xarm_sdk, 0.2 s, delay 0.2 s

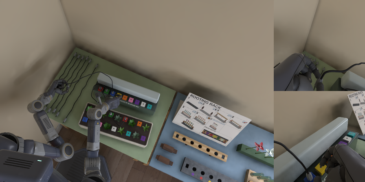R 608 -37 166, 61 35 -72, 50 -86 1, 13, tips 17 27 107, 17 67 108, 6 43 73, -10 41 64, -22 39 59. L 514 221 252, 57 -62 -54, -74 -67 -1, 2, tips 16 -34 107, 18 -57 108, 6 -45 62, -10 -43 55, -22 -42 51. Base. Camera 201 -271 1477, 36 7 -93, 40 -91 8
right.set_servo_cartesian([607.7, -37.3, 165.9, 179.5, -44.3, 30.6])
right.set_gripper_position(118)
right.move_thumb(17.2, 26.9, 106.7)
right.move_index(17.3, 67.0, 107.9)
right.move_middle(6.5, 43.3, 73.0)
right.move_ring(-10.2, 40.6, 64.3)
right.move_little(-21.7, 39.1, 59.1)
left.set_servo_cartesian([514.5, 221.4, 252.1, -178.8, -57.4, -49.0])
left.set_gripper_position(20)
left.move_thumb(16.4, -33.5, 107.4)
left.move_index(18.5, -56.9, 108.5)
left.move_middle(6.3, -44.7, 62.4)
left.move_ring(-10.4, -43.3, 55.4)
left.move_little(-22.0, -41.8, 50.7)
base.move(0.0, 0.0, 0.0)

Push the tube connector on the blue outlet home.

right.set_servo_cartesian([558.4, -69.1, 221.2, 179.5, -44.5, 31.6])
right.set_gripper_position(104)
right.move_thumb(17.4, 27.9, 106.2)
right.move_index(17.2, 65.7, 107.6)
right.move_middle(6.4, 43.3, 73.3)
right.move_ring(-10.2, 40.6, 65.6)
right.move_little(-21.5, 39.3, 59.4)
left.set_servo_cartesian([491.0, 189.8, 260.7, -177.4, -56.9, -65.7])
left.set_gripper_position(0)
left.move_thumb(18.3, -45.6, 101.2)
left.move_index(20.5, -45.0, 101.4)
left.move_middle(6.3, -44.5, 63.0)
left.move_ring(-10.7, -43.6, 55.2)
left.move_little(-21.6, -41.7, 50.7)
